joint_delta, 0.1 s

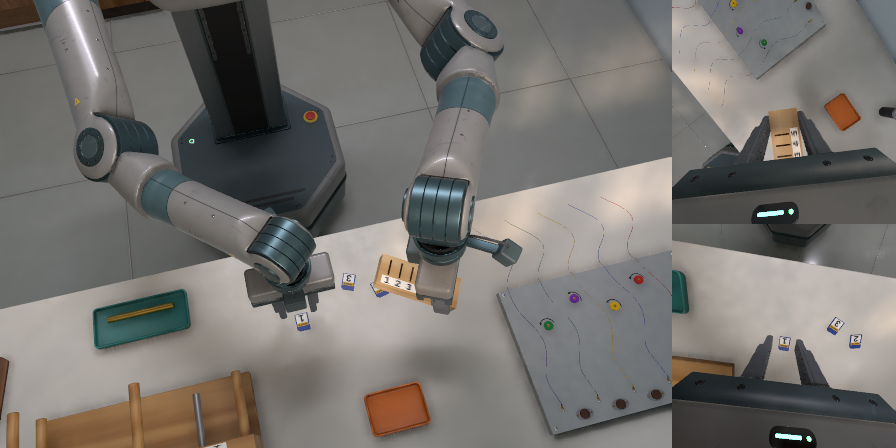R joints 72 -3 -58 52 55 -102 46, 739 29 49, 0 0 -100, 0 100 0, 42. L joints 82 20 -61 58 -123 107 -90, 801 259 159, 9 17 -98, 88 -47 0, 49. Torso joints 655. Camera 1028 43 974, -42 9 -90, 24 97 -1

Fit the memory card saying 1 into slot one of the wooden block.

R495500498499498505500500 L500500500500501500500490
